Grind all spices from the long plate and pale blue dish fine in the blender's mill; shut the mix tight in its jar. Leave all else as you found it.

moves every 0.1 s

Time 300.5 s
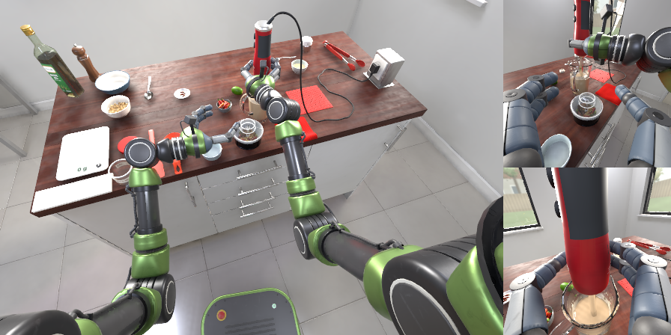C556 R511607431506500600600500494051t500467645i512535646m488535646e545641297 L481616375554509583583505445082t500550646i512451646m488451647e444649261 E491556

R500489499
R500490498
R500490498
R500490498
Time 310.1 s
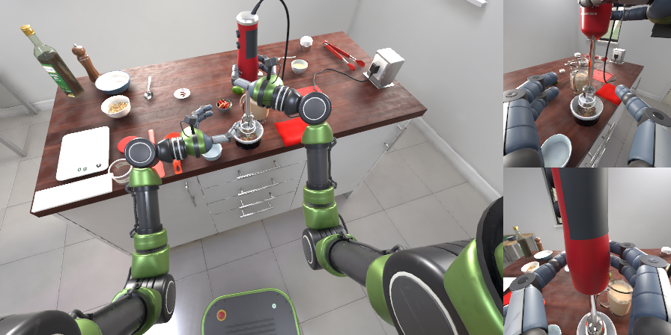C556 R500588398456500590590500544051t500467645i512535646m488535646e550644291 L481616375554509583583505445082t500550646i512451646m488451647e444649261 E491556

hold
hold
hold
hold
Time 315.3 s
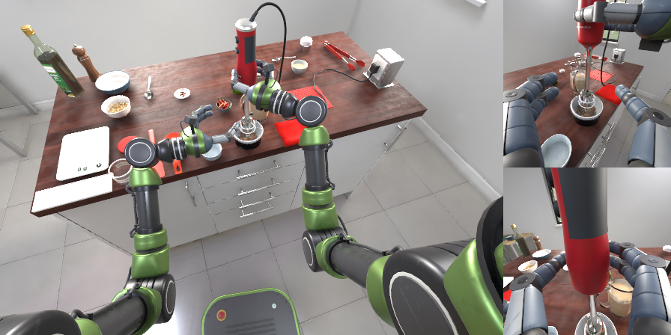C556 R499593401456500590590500544051t500466645i512534646m488535646e550645290 L481616375554509583583505445082t500550646i512451646m488451647e444649261 E491556

R501495498
hold
R502496497
R502499497
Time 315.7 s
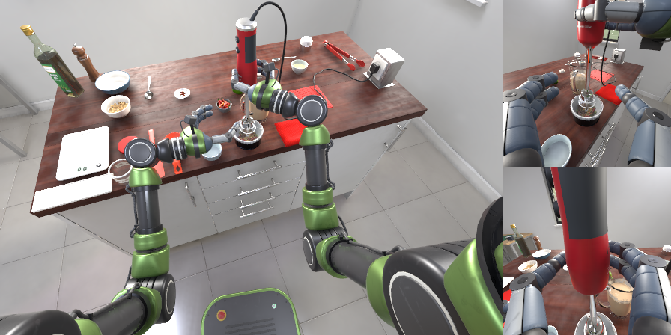C556 R499593400456500590590500544051t500466645i512534646m488535646e550645290 L481616375554509583583505445082t500550646i512451646m488451647e444649261 E491556

R502502497
R501504498
R501505498
R500505498
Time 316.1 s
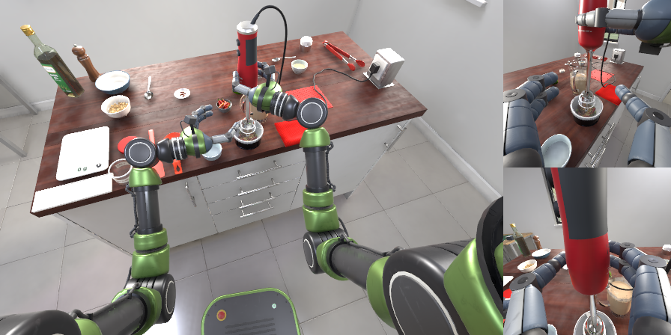C556 R500595400456500590590500544051t500466645i512534646m488535646e551645289 L481616375554509583583505445082t500550646i512451646m488451647e444649261 E491556

R500505498
R500505498
R500505498
R500505498
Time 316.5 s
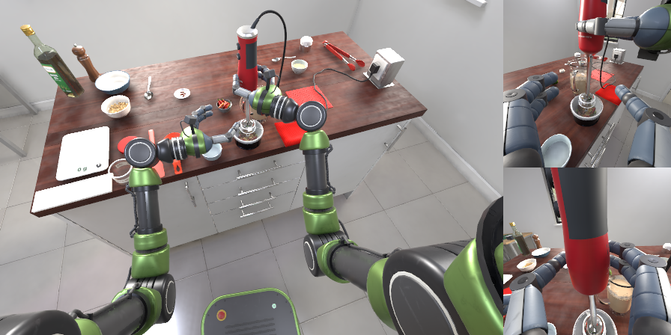C556 R500597400456500590590500544051t500466645i512534646m488535646e551646287 L481616375554509583583505445082t500550646i512451646m488451647e444649261 E491556

R500505498
R500504498
R500504498
R500498499500500500500
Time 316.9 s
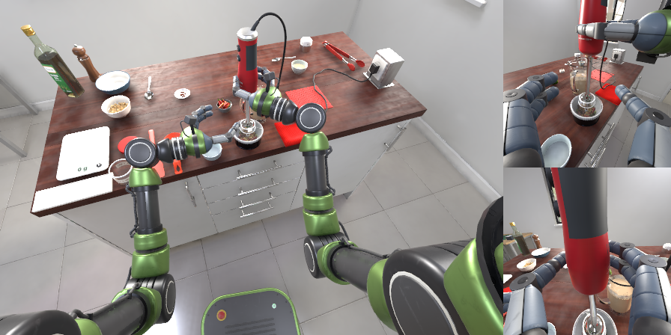C556 R500598400456499590590500544051t500466645i512534646m488535646e551646287 L481616375554509583583505445082t500550646i512451646m488451647e444649262 E491556

hold
hold
hold
hold
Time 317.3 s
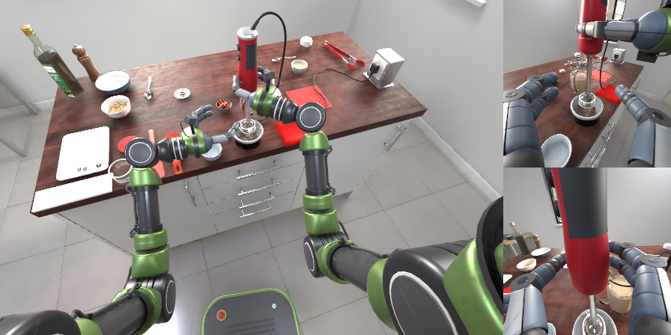C556 R500598401456500590590500544051t500466645i512534646m488535646e551646287 L481616375554509583583505445082t500550646i512451646m488451647e444649261 E491556

hold
hold
hold
hold
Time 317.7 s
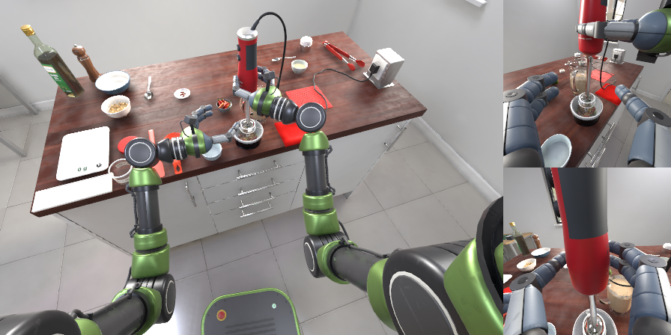C556 R500598401456500590590500544051t500466645i512534646m488535646e551646287 L481616375554509583583505445082t500550646i512451646m488451647e444649261 E491556

hold
hold
L500497499499500499500i500501500m500501500
L500489502494503497500t500491500i500509500m500509500
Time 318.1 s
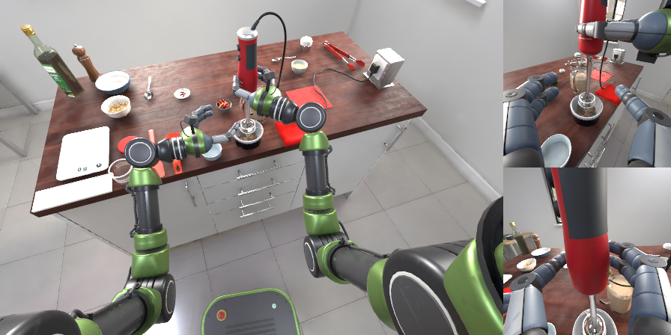C556 R500598400456500590590500544051t500466645i512534646m488535646e551646287 L481615375555509583583504445082t500550646i512451646m488451647e444649261 E491556

L501480506488506494500t500489500i500512500m500512500
L501473509483508492500t500489500i500512500m500512500
L501471510480509491500t500488500i500512500m500512500
L501470509480509490500t500488500i500511500m500511500
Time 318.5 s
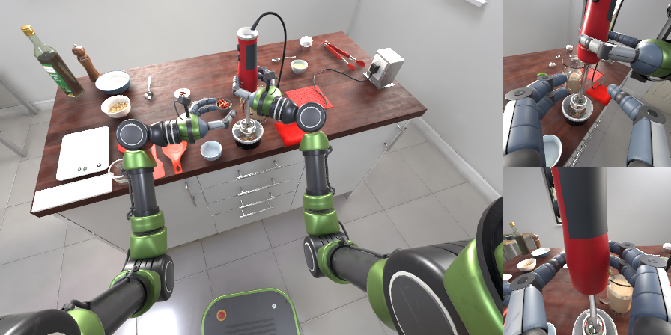C556 R500598400456500590590500544051t500466645i512534646m488535646e551646287 L481609378561517577579489440058t500538646i512463647m488464647e443645271 E491556

L501469509480509490500t500493499i500505500m500505500
L501468509480509490500t500497500i500502500m500503500
L501468510480509491500t500495499i500504499m500504499
L501469510480509491500t500487497i500510498m500510498
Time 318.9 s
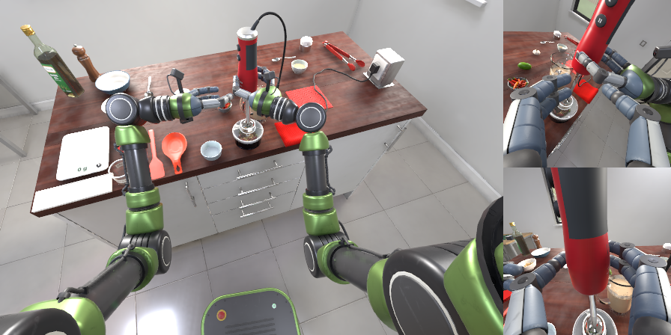C556 R500598400456500590590500544051t500466645i512534646m488535646e551646287 L482598381572527564569464437041t500529645i512471646m488471646e440639284 E491556

L501469510480509490500t500497500i500502500m500502500
L501469510480509490500t500502501
L501469509480509490500i500497501
L502469510480509490500
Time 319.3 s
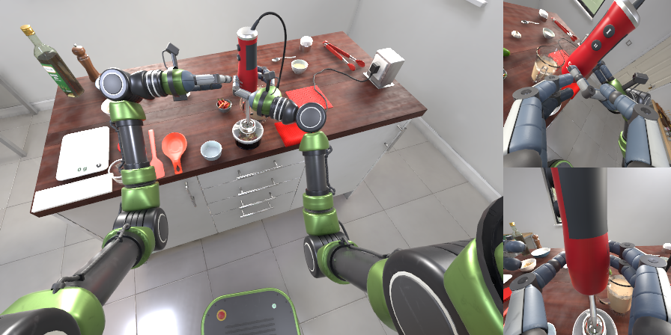C556 R500598400456500590590500544051t500466645i512534646m488535646e551646287 L482589385581532549557443441038t500528646i512472646m488473647e438631296 E491556

L502470510479509490500t500502500
L502470510479509490500
L501471509481508491500
L501479506487506493500
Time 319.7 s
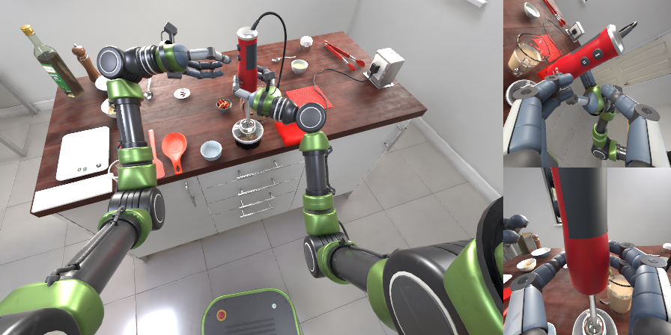C556 R500598400456500590590500544051t500466645i512534646m488535646e551646286 L483579388589532533545425451040t500529646i512472646m488472647e437622305 E491556

L500488503493503496500
L500495500
hold
L500499498500500500500
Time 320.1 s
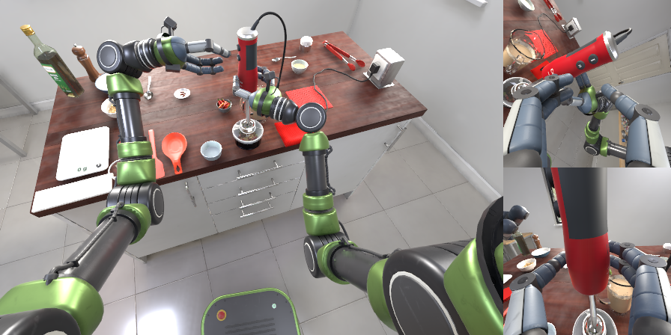C556 R500598400456500590590500544051t500466645i512534646m488535646e551646286 L483578388590531530542422454040t500529646i512472646m488472647e436620307 E491556

hold
hold
hold
hold
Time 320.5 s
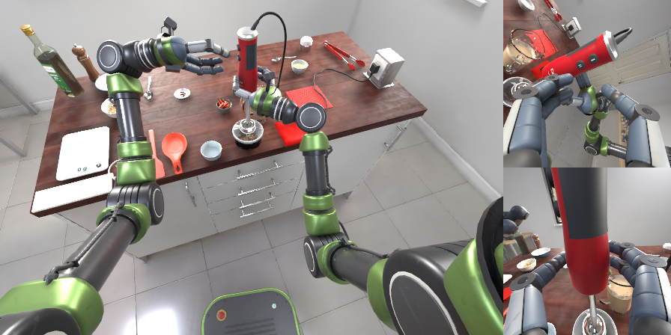C556 R500598400456500590590500544051t500466645i512534646m488535646e551646286 L483578388590531530542422454040t500529646i512472646m488472647e436620307 E491556

hold
hold
hold
hold
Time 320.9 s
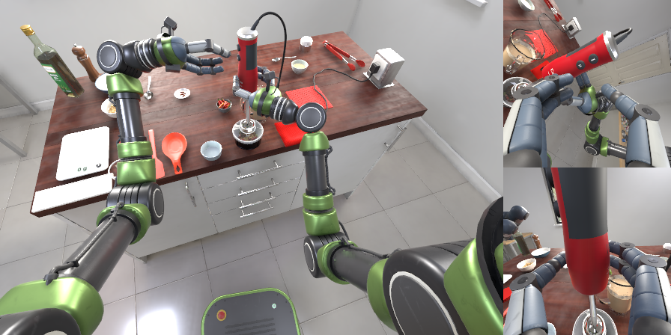C556 R500598400456500590590500544051t500466645i512534646m488535646e551646286 L483578388590531530542422454040t500529646i512472646m488472647e436620307 E491556

hold
hold
hold
hold
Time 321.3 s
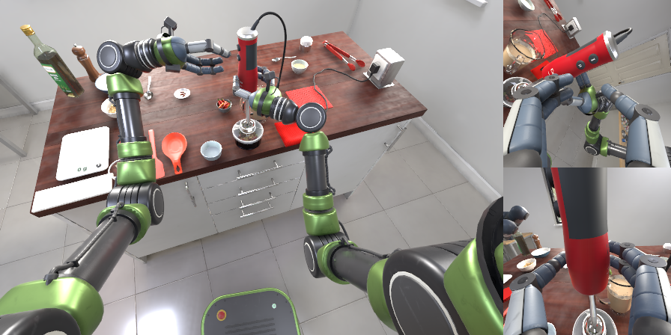C556 R500598400456500590590500544051t500466645i512534646m488535646e551646286 L483578388590531530542422454040t500529646i512472646m488472647e436620307 E491556

hold
hold
hold
hold
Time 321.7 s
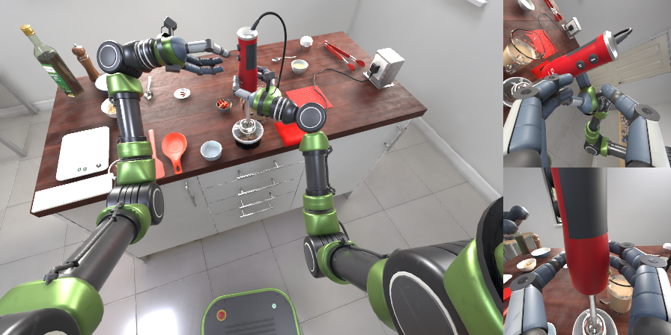C556 R500598400456500590590500544051t500466645i512534646m488535646e551646286 L483578388590531530542422454040t500529646i512472646m488472647e436620307 E491556

hold
hold
hold
hold
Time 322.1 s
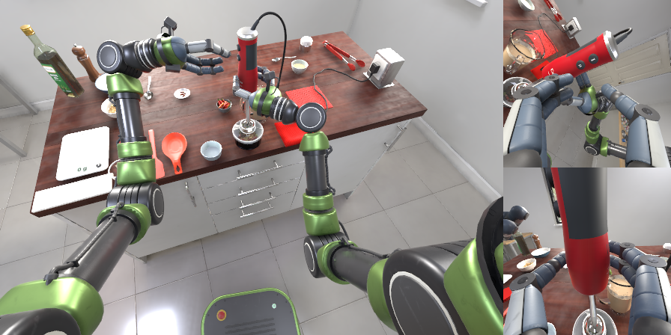C556 R500598400456500590590500544051t500466645i512534646m488535646e551646286 L483578388590531530542422454040t500529646i512472646m488472647e436620307 E491556

hold
hold
hold
hold
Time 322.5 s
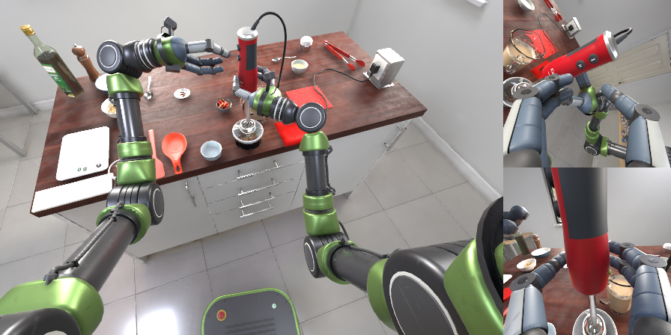C556 R500598400456500590590500544051t500466645i512534646m488535646e551646286 L483578388590531530542422454040t500529646i512472646m488472647e436620307 E491556

hold
hold
hold
hold
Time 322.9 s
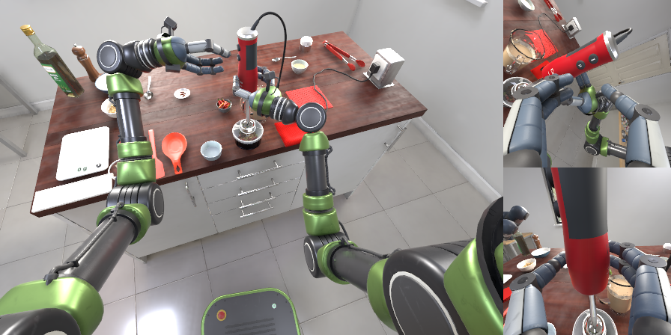C556 R500598400456500590590500544051t500466645i512534646m488535646e551646286 L483578388590531530542422454040t500529646i512472646m488472647e436620307 E491556

hold
hold
hold
hold
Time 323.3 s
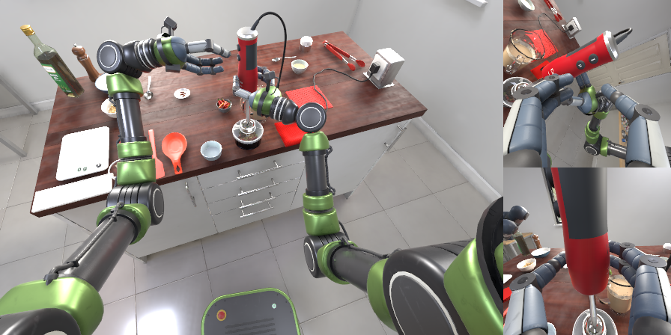C556 R500598400456500590590500544051t500466645i512534646m488535646e551646286 L483578388590531530542422454040t500529646i512472646m488472647e436620307 E491556

hold
hold
hold
hold
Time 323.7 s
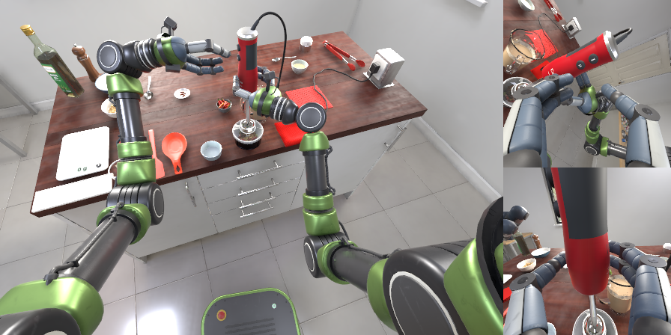C556 R500598400456500590590500544051t500466645i512534646m488535646e551646286 L483578388590531530542422454040t500529646i512472646m488472647e436620307 E491556

hold
hold
hold
hold
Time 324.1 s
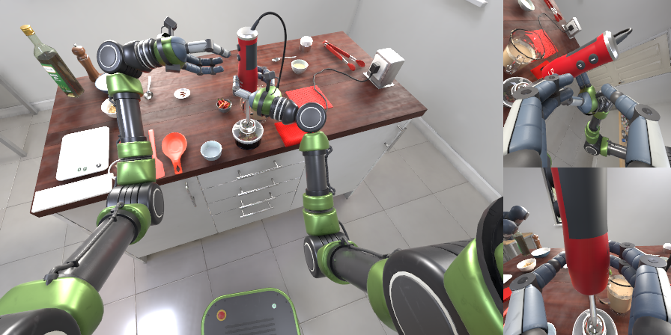C556 R500598400456500590590500544051t500466645i512534646m488535646e551646286 L483578388590531530542422454040t500529646i512472646m488472647e436620307 E491556

hold
hold
hold
hold
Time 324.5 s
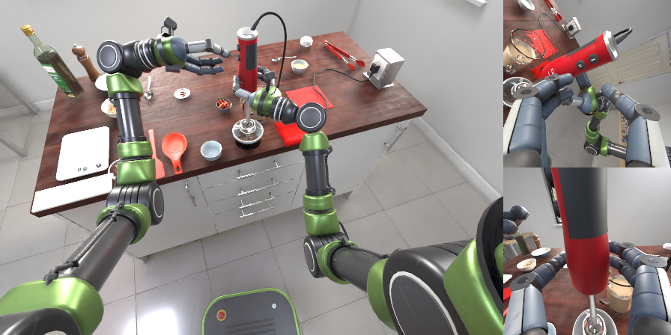C556 R500598400456500590590500544051t500466645i512534646m488535646e551646286 L483578388590531530542422454040t500529646i512472646m488472647e436620307 E491556

hold
hold
hold
R500499499 L510498499500497500500
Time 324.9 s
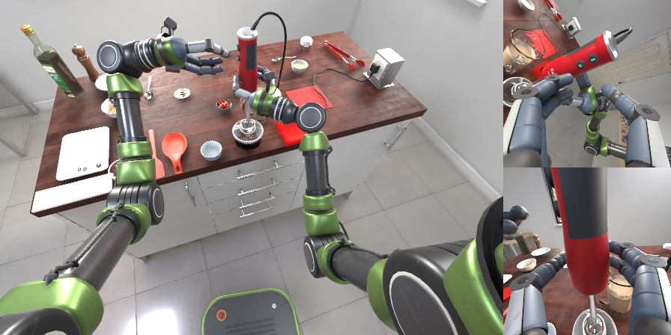C556 R500598400456500590590500544051t500466645i512534646m488535646e551646286 L483578388590531530542422454040t500529646i512472646m488472647e436620307 E491556

R500500499499500499500 L518498501500495500500
R499501499 L523498502500494500500
R499503499 L521498502
R499504499 L517499503
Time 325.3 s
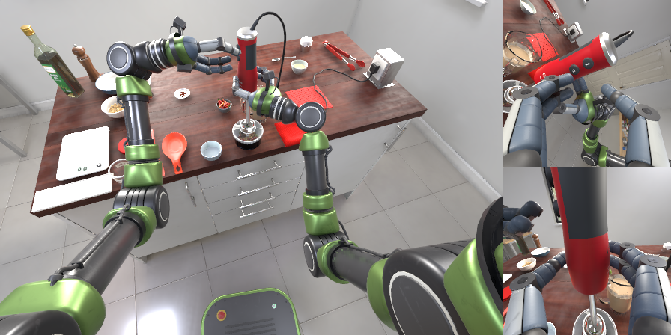C556 R499598400456500590590500544051t500466645i512534646m488535646e551646287 L490577390588531535545422456040t500529646i512472646m488472647e439621306 E491556

R499505499 L513500503
R497505499 L511500504
R496505499499500499500 L509500503
R496505498 L507499502
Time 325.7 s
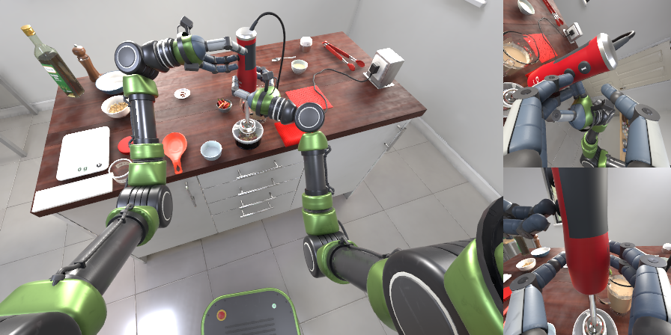C556 R499598401456500590590499544051t500466645i512534646m488535646e551646287 L493577391588531535545422456040t500529646i512472646m488472647e441621307 E491556

R495504497 L505499501
hold
Li500500501
hold
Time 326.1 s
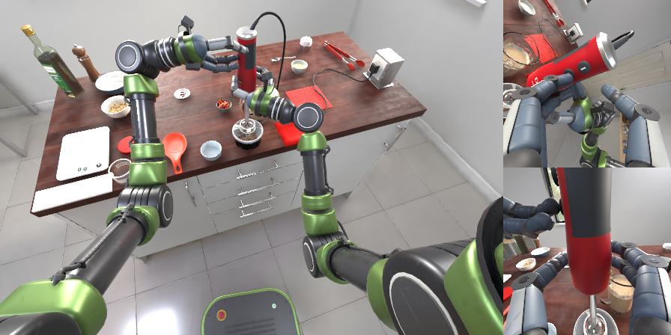C556 R498598401457500590590499543051t500468645i512537647m488537646e550646287 L493577392588531536545422457040t500529646i512471646m488472647e442621307 E491556

hold
Rt500521495i500474495m500473493
L503500499
Li500501502
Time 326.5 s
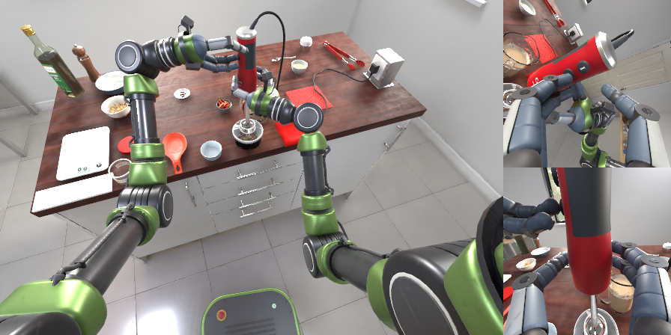C556 R499598401457500590590499543051t500469645i512537647m488538646e551646287 L493577392588531536545422457040t500529646i512471646m488472647e442621307 E491556

hold
hold
R494506497 L502500499
R493507496 L501500499i500500501
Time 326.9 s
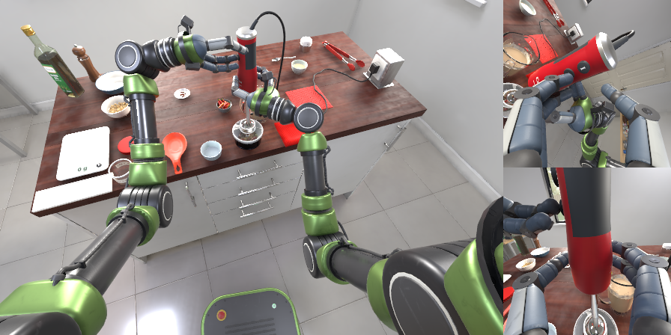C556 R499598401457500590590499543051t500469645i512537647m488538646e551646287 L493577392588531536546422457040t500529646i512472647m488472647e442621307 E491556

R492507496 L501500498
hold
Rt500523492i500475494m500475495
Li500501500
